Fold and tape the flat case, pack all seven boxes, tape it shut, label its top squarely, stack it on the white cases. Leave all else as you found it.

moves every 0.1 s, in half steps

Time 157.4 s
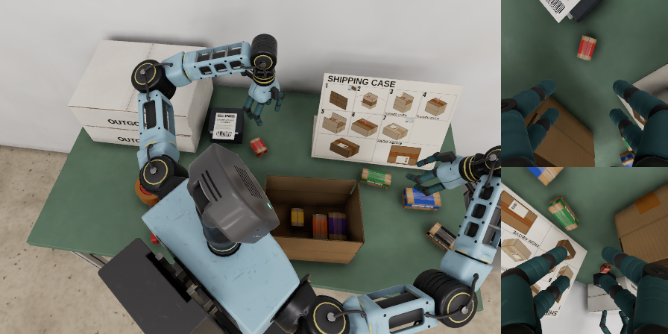C559 R609703363461585536432500427035t519474631i519526631m481525631r481475631e597690283 L505704420501600498572500569059t519538631i519462631m481462631r481538631e431669415

L474646536504538502500
L488660514504538502500
L494656503502536501500
L496614498503526499500
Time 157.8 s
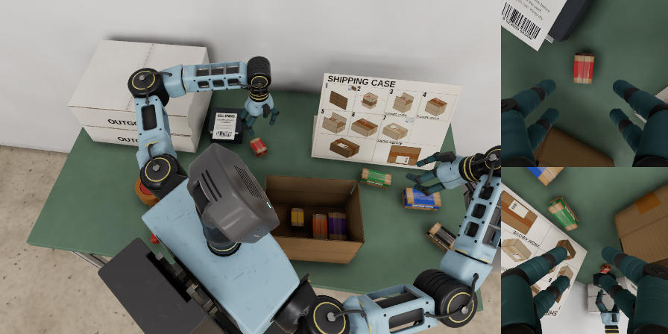C559 R609703363461585536431500427035t519474631i519526631m481525631r481475631e597689283 L502728424499600499585501553059t519538631i519462631m481462631r481538631e426676415

L495564497501516498500
hold
L497508496
hold
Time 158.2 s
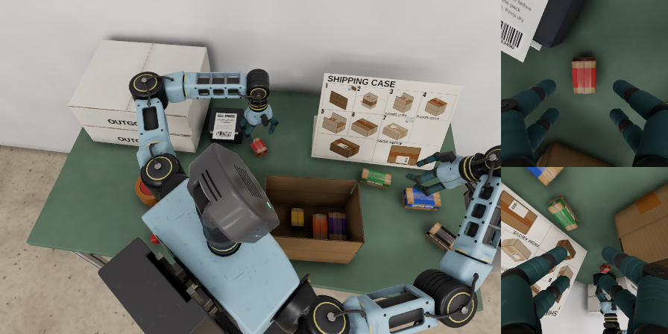C559 R609703363461585536432500427035t519474631i519526631m481525631r481475631e597689283 L502736424500600499588500547059t519538631i519462631m481462631r481538631e426678415

hold
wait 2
L501498498
hold
hold
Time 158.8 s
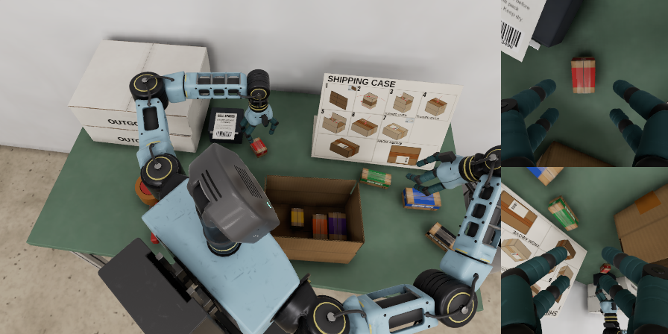C559 R609703363461585536432500427035t519474631i519526631m481525631r481475631e597689283 L502736424500600499588500547059t519538631i519462631m481462631r481538631e426678415

hold
hold
L499530497502498501500
L497562496502496501500
L497578496502494501500
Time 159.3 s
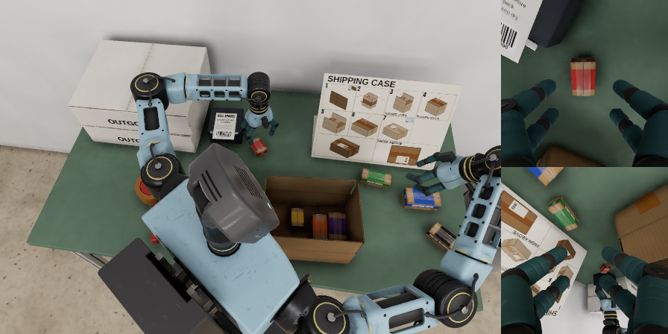C559 R609703363461585536432500427035t519474631i519526631m481525631r481475631e597689283 L502740424500600500588500547059t519538631i519462631m481462631r481538631e426679415

L497578496
L497568496
L499558497501498498500
L499548497e508508502
